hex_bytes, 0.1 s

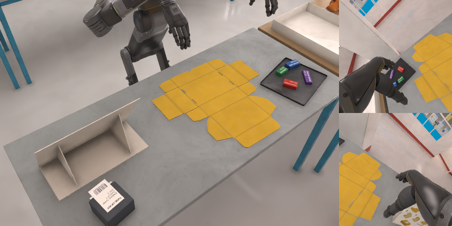R 44 727 1096, 0 100 0, 56 0 -83, 96, tips 15 -12 123, 21 106 124, 4 106 125, -13 107 122, -28 104 102. L 432 749 1377, 0 100 0, -56 0 83, 96, tips 15 12 123, 20 -106 124, 4 -103 125, -12 -106 122, -28 -104 102. Base. Camera 1117, 1 73 68, 100 -1 0

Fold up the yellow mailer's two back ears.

80080080080080080000080080080080080080080080080080080080080080080080080080080080080035B8008008007E68007FF80D8F96F880D93D71E8279577BF800800800
